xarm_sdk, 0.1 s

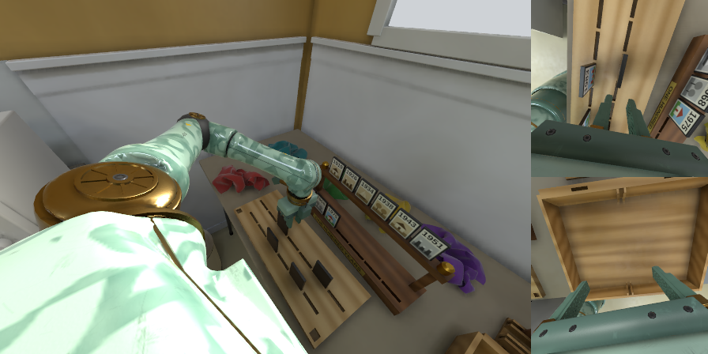R 352 -355 981, 1 0 -100, 1 -100 0, 110. L 389 282 888, 0 0 -100, 99 -13 0, 26. Base. Camera 108 66 1406, 45 58 -68, 79 -61 0
right.set_servo_cartesian([351.7, -355.2, 981.2, 179.9, -0.4, 0.4])
right.set_gripper_position(847)
left.set_servo_cartesian([389.4, 282.0, 887.5, 180.0, -0.2, 82.5])
left.set_gripper_position(199)
base.move(0.0, 0.0, 0.0)

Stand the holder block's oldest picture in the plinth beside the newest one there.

right.set_servo_cartesian([351.7, -355.3, 981.3, 179.9, -0.4, 0.4])
left.set_servo_cartesian([341.3, 296.3, 881.4, 180.7, 0.0, 83.6])
